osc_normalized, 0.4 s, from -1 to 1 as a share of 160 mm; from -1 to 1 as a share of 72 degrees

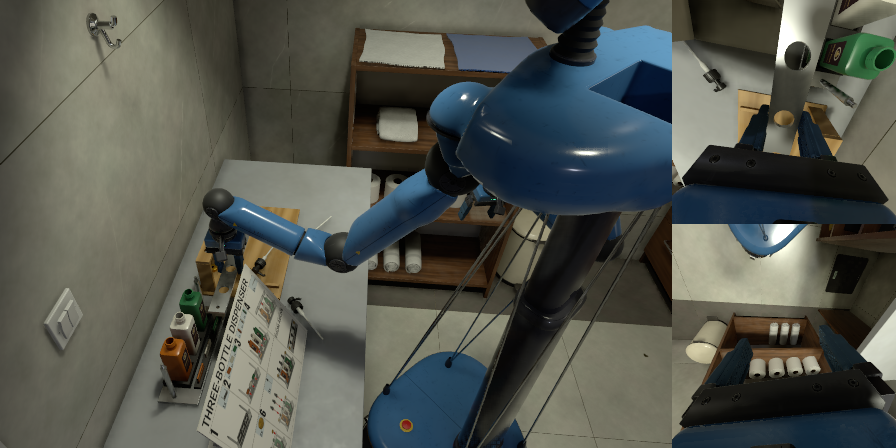R 251 -230 959, 24 -2 -97, 45 89 9, 94. L 508 512 993, 0 -1 -100, 70 71 -1, 42. Base. Camera -352 888 1979, 56 -49 -67, -64 -77 2

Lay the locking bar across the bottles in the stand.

[0.000, 0.000, 0.000, 0.000, 0.000, 0.000, -1.00, -0.165, 0.574, 0.063, 0.000, 0.000, 0.000, 0.38, 0.000, 0.000, 0.000]
